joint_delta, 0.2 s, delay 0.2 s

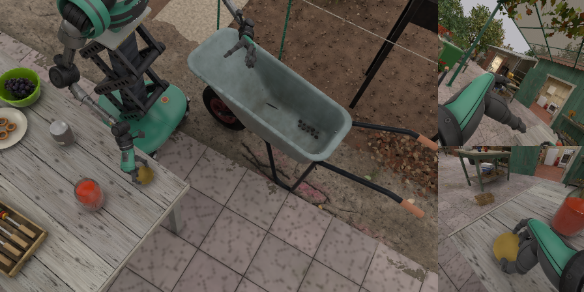R joints -15 25 12 98 -5 -45 92, 428 -472 738, 50 15 -85, 29 -96 0, 43, tips 17 9 120, 15 90 119, 6 44 63, -10 42 56, -21 41 51. L joints 44 43 -54 80 -7 39 131, 553 64 1037, -12 -99 -9, -90 14 -42, 96, tips 15 12 123, 21 -106 124, 4 -106 125, -13 -107 122, -28 -104 102. Torso joints 301. Camera 987 -935 2331, -20 42 -89, 86 51 5

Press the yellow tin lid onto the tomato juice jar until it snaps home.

R492508509531517475491485t499510497i501482498m500500500r499501499l499501499
